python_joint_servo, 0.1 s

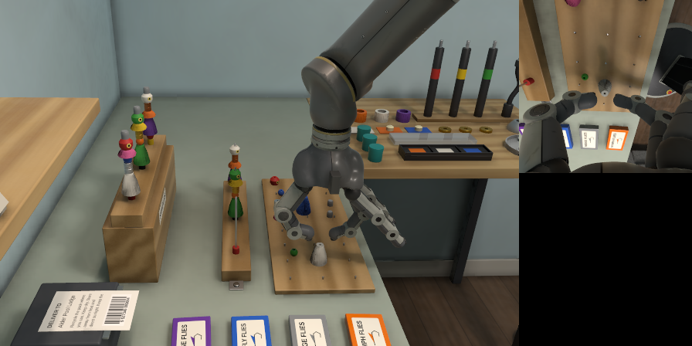R joints -61 40 -53 125 40 48 118, 475 109 52, 0 0 -100, -94 -35 0, 25, tips 0 -25 158, 30 125 157, 0 23 160, -30 125 157. Torso joints 734. Camera 370 827 538, 26 -85 -45, -95 -30 2
arm.servo_j([-1.056, 0.701, -0.930, 2.186, 0.692, 0.831, 2.053])
arm.gripper.move(0.025)
arm.move_thumb(0.000, -0.025, 0.158)
arm.move_index(0.030, 0.125, 0.157)
arm.move_middle(0.000, 0.023, 0.160)
arm.move_ring(-0.030, 0.125, 0.157)
torso.move(0.734)

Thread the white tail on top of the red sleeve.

arm.servo_j([-1.051, 0.710, -0.918, 2.187, 0.709, 0.821, 2.049])
arm.move_thumb(0.000, -0.026, 0.158)
arm.move_ring(-0.030, 0.124, 0.158)
